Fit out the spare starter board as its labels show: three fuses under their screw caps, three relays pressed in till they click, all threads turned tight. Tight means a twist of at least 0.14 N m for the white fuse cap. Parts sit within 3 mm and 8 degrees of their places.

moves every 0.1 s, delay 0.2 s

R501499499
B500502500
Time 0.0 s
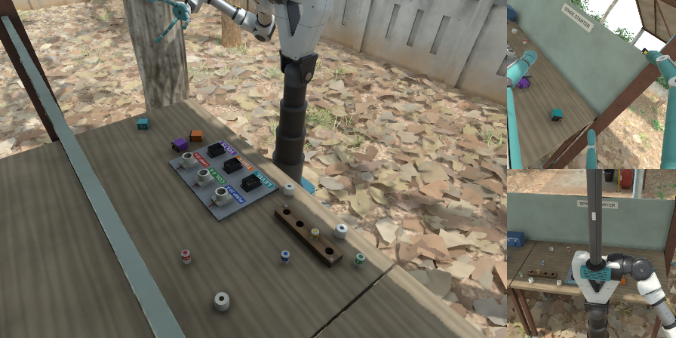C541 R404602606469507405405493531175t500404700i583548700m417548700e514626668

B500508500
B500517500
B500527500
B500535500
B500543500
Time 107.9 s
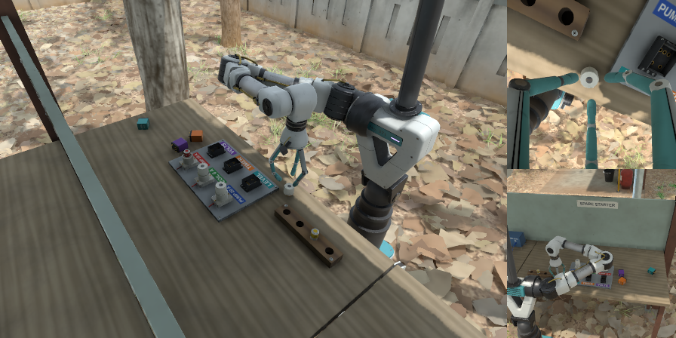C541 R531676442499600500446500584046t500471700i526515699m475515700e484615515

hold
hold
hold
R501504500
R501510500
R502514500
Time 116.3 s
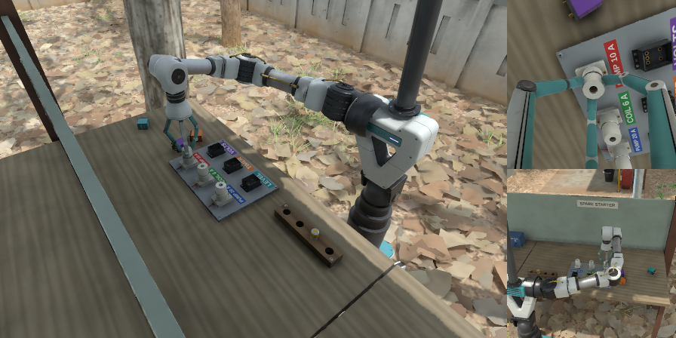C541 R439673476501600499598498479029t500481699i520512699m483511699e495624542

R503499501500569500500e502499503
R503499501500561500500
R503499500500550500500
R503499500500533500500
Rt500516495i470489489m529488489
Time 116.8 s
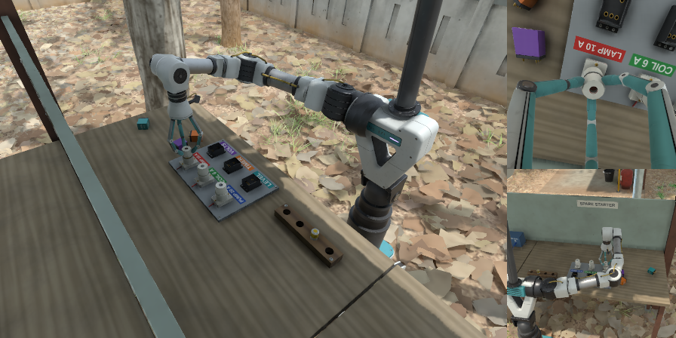C541 R440673477500600498532499405029t500482699i519512698m482511699e496624543

hold
hold
hold
hold
Rt500508498i485494495m515494495
Rt500499500i500500501m500500501
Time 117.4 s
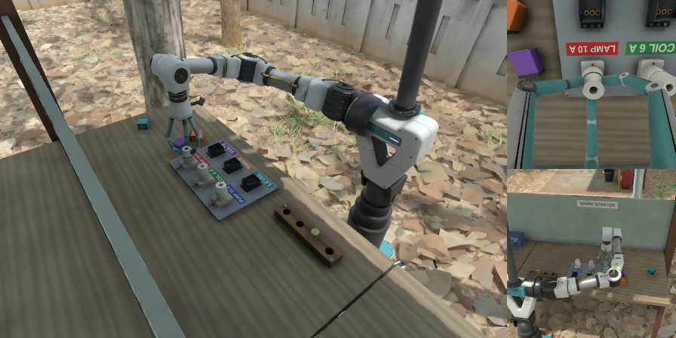C541 R440673477500600499511499401031t500481699i520513699m481511699e496624544

Ri501501500m499500500
R502498499500498500500t500499500i501501500m499501500
R501499499500488500500t500499500i501501500
R501498499500474500500t500498500i502501500m499501500
R501498499500457500500t500492500i505502500m496503500
R501498499500444500500t500492500i504501500m496503500
R501498498500435500500t500495500i501500500m497502500
R501498498500432500500
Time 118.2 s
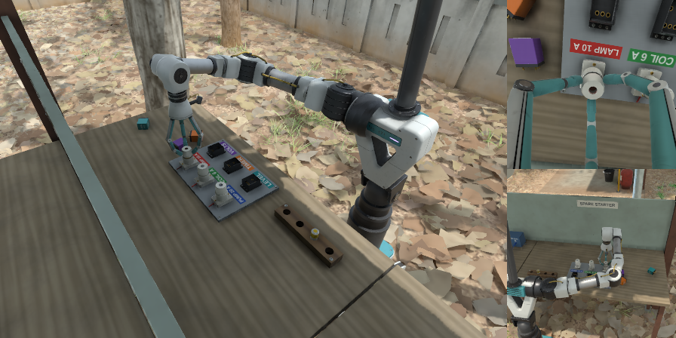C541 R440673476500600498534498406039t500476699i523515699m478513700e496624543

R502498498500431500500i500500501e498498497
R502499499500431500500
R502498499500430500500
R502498499500430500500
R502498499500430500500
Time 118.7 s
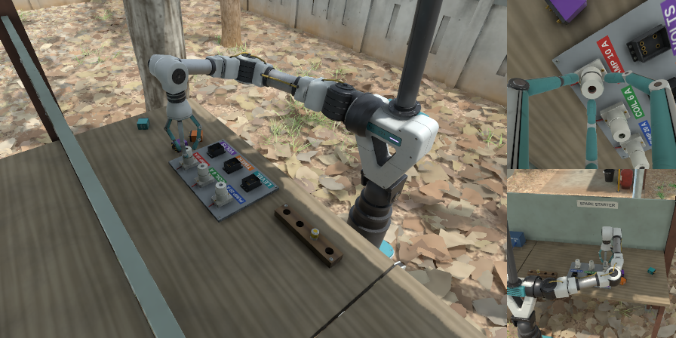C541 R440673476502600499596498471046t500471699i525515700m475515700e495624542

R503498499500430500500
R503498500500430500500
R503499500500430500500e500498500
R502499500500431500500
R502498500499431500500
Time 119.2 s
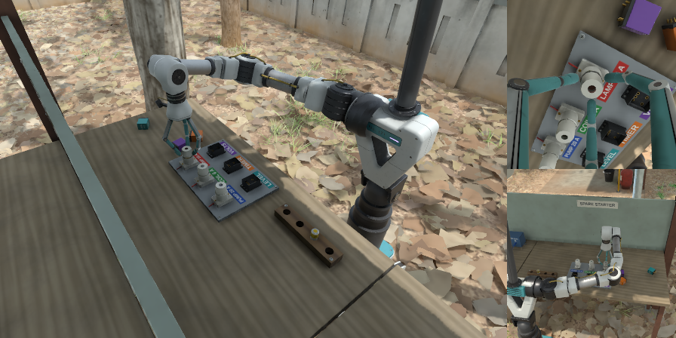C541 R440672476502600501583498556046t500471699i525515700m475515700e494624541

R502498500499430500500
R502499500500430500500
R502498500500430500500
R502498500500430500500
R502498500500430500500e502499503
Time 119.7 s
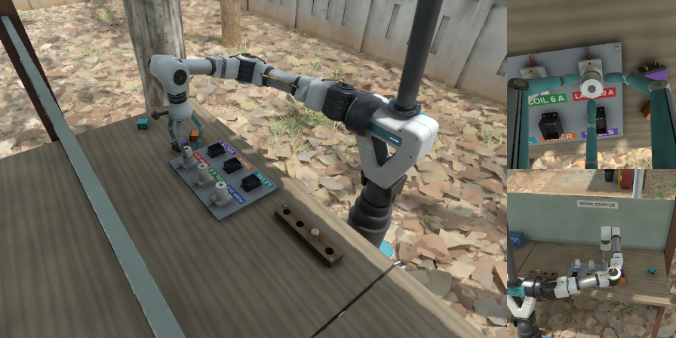C541 R440673476501600502491498600046t500471699i525515700m475515700e495624542

R501498500500432500500
R501498500500440500500
R501498500500451500500
R502499500500468500500
R502499500500483500500
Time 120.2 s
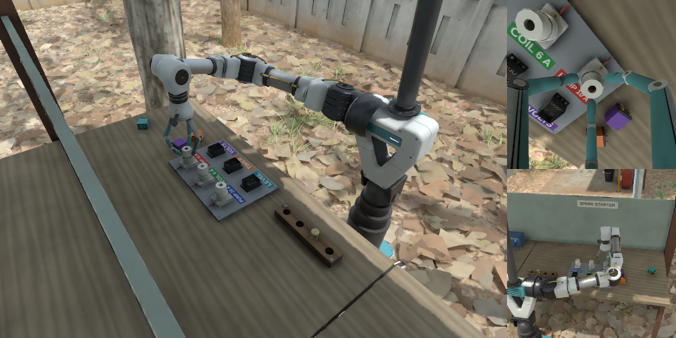C541 R440672476499600502413498550046t500471699i525515700m475515700e495623542

hold
hold
hold
hold
Rt500504501i495497500m504497500
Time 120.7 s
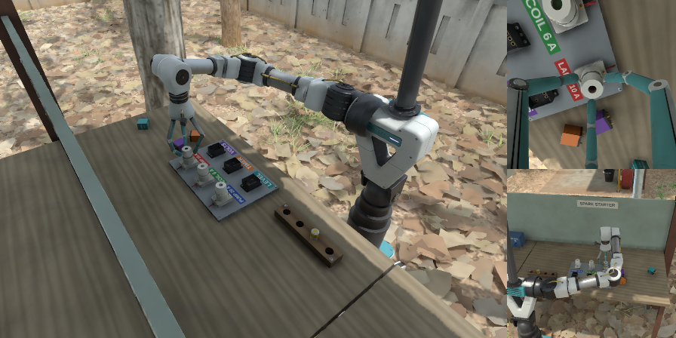C541 R440672476499600501403498524046t500471699i525515700m475515700e495624543

hold
Rt500504500i495497499m504497500
Rt500506500i495497500m505498500
Ri499499500m505498500
Rt500505500m501500500
Rt500504498i493495497m506497498
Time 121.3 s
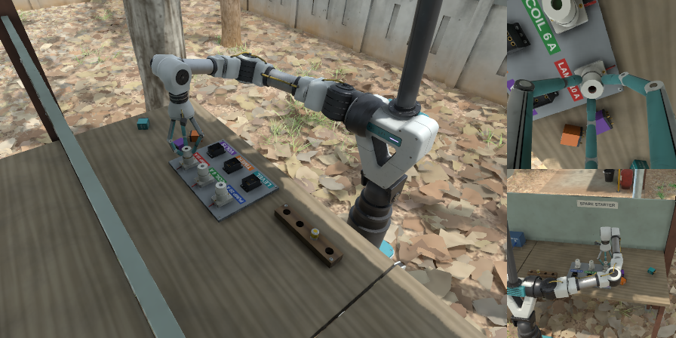C541 R440673476499600501403498524034t500477700i520512700m480511700e495624543

Rt500511496i482490494m515491494
Rt500517494i475486491m524487491
Rt500518494i476486491
R501498500500507500500i476486490m524488491
R501498500500518500500i475486490
R501498500500534500500t500518494i474486490m525487490
R501498499500550500500i473487490
R501498500500561500500t500519494i472487489m525486490
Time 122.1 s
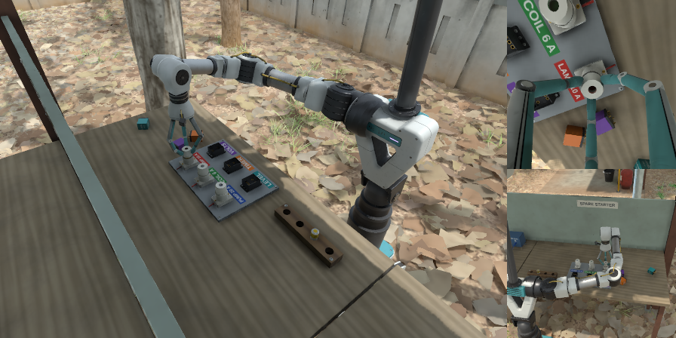C541 R440673476499600501404498527029t500480699i519510699m482510699e495624543

R501498500500566501500e500498500
R501498500500568501500
R501498500500568501500
R501498500500569500500
R501498501500569500500
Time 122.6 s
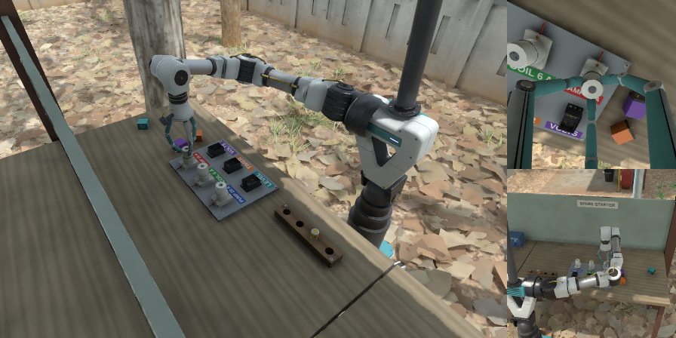C541 R440673476500600502455498589029t500480699i519510699m482510699e495624542

R502498501500569500500
R502498501500569500500
R502498501500569500500e500499500
R502498501500569500500
R502498501500569500500i471488489m526487490
